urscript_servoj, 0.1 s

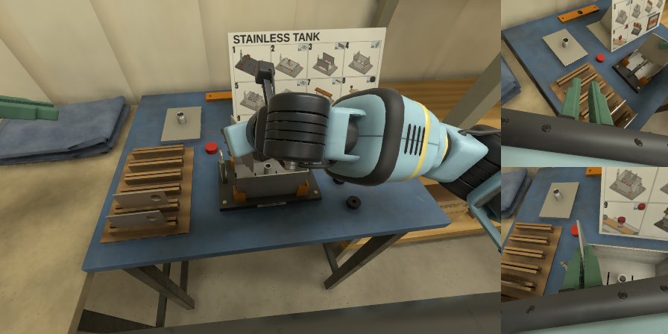R joints 99 26 -72 123 -144 88 66, 520 -18 166, 72 28 -64, 36 -93 0, 3. L joints 88 79 -47 115 -78 55 -11, 520 310 243, 57 -57 -59, -71 -70 0, 13. Torso joints 425. Base. Head -5 50. Camera 181 -7 464, 64 -6 -77, -9 -100 0
servoj([1.7216, 0.4571, -1.2643, 2.1485, -2.5143, 1.5272, 1.1577]) # right
rq_move(249) # right
servoj([1.5390, 1.3701, -0.8190, 2.0146, -1.3548, 0.9559, -0.1993]) # left
rq_move(225) # left
set_torso([0.425])
set_base([0.000, 0.000, 0.0000])
set_head([-0.0887, 0.8720])

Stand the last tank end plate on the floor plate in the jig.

servoj([1.7039, 0.4558, -1.2784, 2.1513, -2.5417, 1.5270, 1.1707]) # right
rq_move(255) # right
set_base([0.000, 0.000, -0.0001])
